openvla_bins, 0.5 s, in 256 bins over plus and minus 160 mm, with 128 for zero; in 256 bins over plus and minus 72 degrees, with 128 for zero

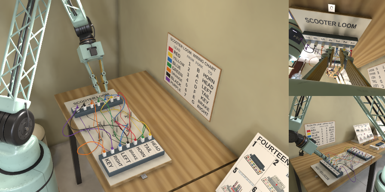R -227 -41 1580, 29 96 -2, 88 -26 40, 24. Camera 1029, 4 -80 -59

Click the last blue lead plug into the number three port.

161 68 99 132 149 145 87
